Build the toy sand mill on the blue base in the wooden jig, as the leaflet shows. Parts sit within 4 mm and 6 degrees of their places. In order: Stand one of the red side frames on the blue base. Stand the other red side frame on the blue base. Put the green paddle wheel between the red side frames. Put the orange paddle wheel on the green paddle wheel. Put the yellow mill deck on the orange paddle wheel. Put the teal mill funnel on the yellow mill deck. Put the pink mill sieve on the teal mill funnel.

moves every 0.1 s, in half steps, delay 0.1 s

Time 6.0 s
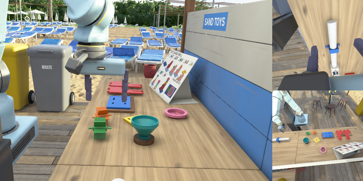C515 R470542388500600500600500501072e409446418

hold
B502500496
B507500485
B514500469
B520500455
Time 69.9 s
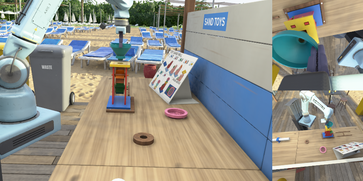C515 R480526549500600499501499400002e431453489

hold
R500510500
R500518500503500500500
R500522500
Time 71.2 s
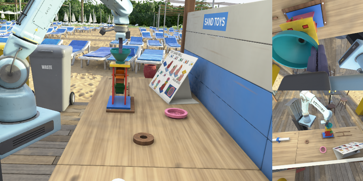C515 R480533549499600501501501400002e432453489

hold
R500498500
R500492500
R500484503502500499500
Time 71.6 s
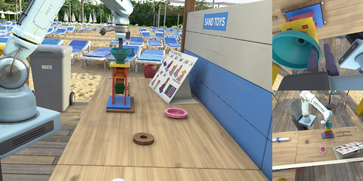C515 R480533549499600500501500400013e432454489

R507472499502504499500
R522464492500512500500
R550474476500520500515
R581496460500528500500e538518489
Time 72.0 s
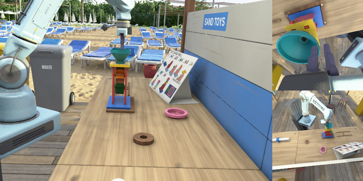C515 R483527548500600501495501400013e431453489

R599526450500530500500e557530490
R603550451500526500500e564538495
R600564457499520498500e568546500
R598576458499518498500
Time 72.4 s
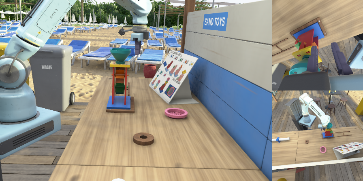C515 R504534537500600501475500403028e442459487

R592584463500516500500
R586590468500514500500
R581594475500514500500
R578602478500514500500
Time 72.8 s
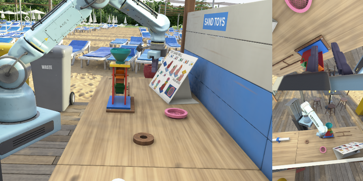C515 R524552529499600500464500407028e458472487

R574606482502512499500
R568610487500510497500
R559606492499510498500e555594509
R553604497500510500500
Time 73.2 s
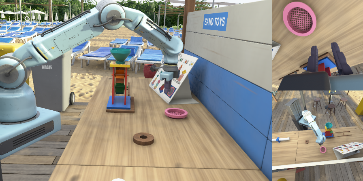C515 R539575525500600500456500410028e471490490

R540588500502508499500
R521568503502504499500
R508544503
R503518500
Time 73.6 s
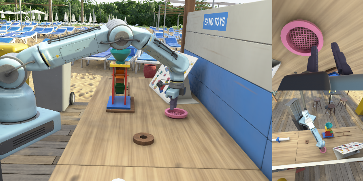C515 R546593525499600500451500413028e480508492

hold
hold
hold
R497520503499502498500
R493538504
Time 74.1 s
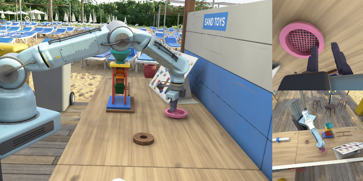C515 R547594525500600500451500413028e480509492

R494542502
R497532500
R500520500
hold
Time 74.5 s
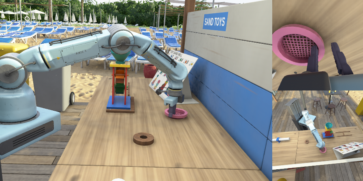C515 R546602525500600500451500413028e481513493

hold
R500498500500500500472
hold
hold
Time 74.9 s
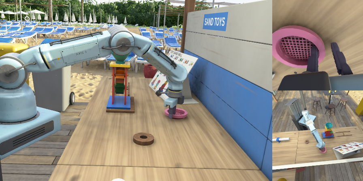C515 R546603525500600500451500413025e481513493

hold
hold
hold
hold
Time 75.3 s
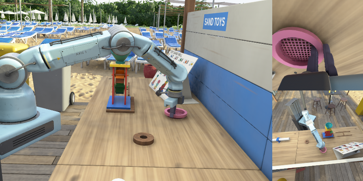C515 R546603525500600500451500413012e481513493

hold
R497478503500498500500
R493450504
R484422509500496500500
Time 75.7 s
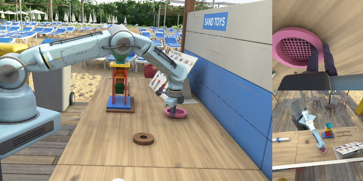C515 R545601526500600500451500413011e481512493

R476408515500492500500
R467394520500490500500e468424493
R462388520500490500500
R460386518500488500500
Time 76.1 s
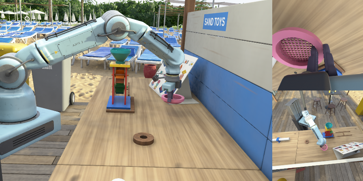C515 R540582529501600500456500410011e475498492

R456388522500488500500
R451390523498488501500
R447394521500486503500
R444398521501484502500
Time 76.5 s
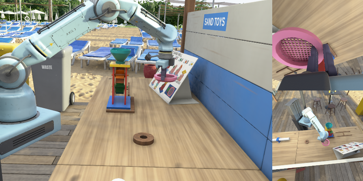C515 R531557533501600500464500407011e465481492

R440400522500484500500e448442492
R433400526500482500500e447446493
R427406525498478501500e442448494
R420414526498476501500
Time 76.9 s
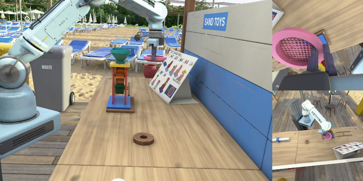C515 R518535539501600500476500403011e453468491

R411424529500472500500
R404440532500464500500
R400458533500458503500
R411490531500454503500
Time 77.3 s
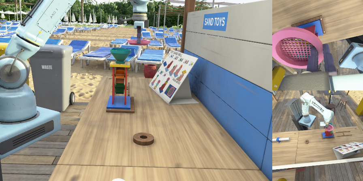C515 R498518545501600500498500400011e439457490

R430518526498456501500
R459534517500472500500
R485536507500490500500
R497524503
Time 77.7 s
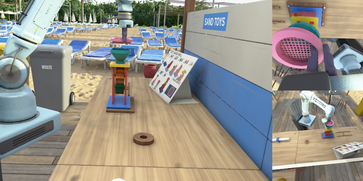C515 R483520551500600499527499404011e432453489

hold
R500500500
hold
hold
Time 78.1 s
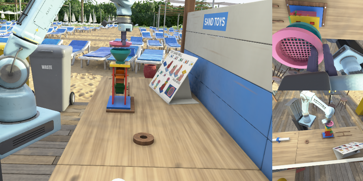C515 R483523551500600499528499404011e432454490

hold
R500512500
R500524500e512504495
R500530500e512506495
R502528499
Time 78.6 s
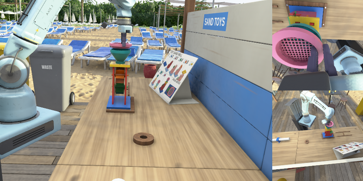C515 R483525551500600499528499404011e434454490

R500516500
R500506500
hold
R500500500500498500500
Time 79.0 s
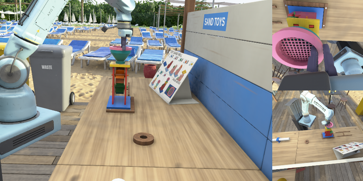C515 R483529551500600499528499404011e435455490

hold
hold
R500500500500500500510
hold
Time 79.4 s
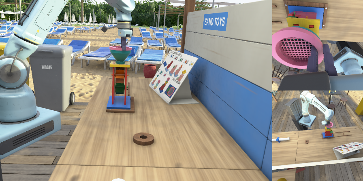C515 R483529551500600499528500404011e435455490

hold
hold
hold
R500492503
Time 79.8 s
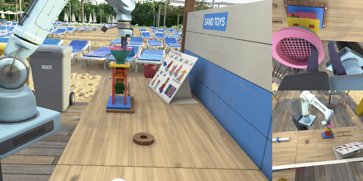C515 R483529551500600500528500404022e435455490

R498480504500500500540
R490464503500500500540
R479450500500500500540
R463434500500500500532
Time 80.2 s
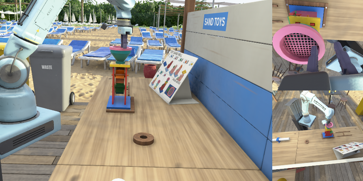C515 R482525552500600499528500404040e433454489

R452426499
R452434499
R462448498
R479472500
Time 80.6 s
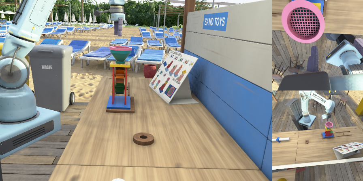C515 R473510551500600500528500404072e424449487

hold
hold
hold
hold
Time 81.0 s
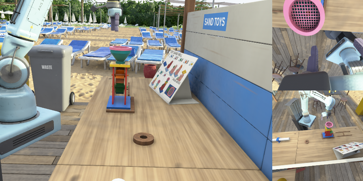C515 R470507551500600499528500404072e421448487

hold
hold
hold
hold
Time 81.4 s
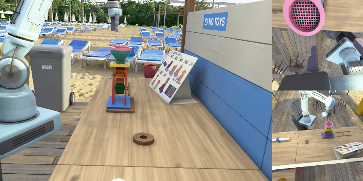C515 R470507551500600500528500404072e421448487

hold
hold
hold
hold
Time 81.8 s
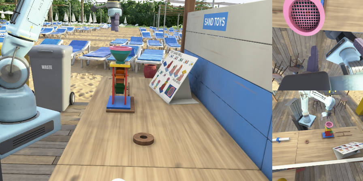C515 R470507551500600500528500404072e421448487

done
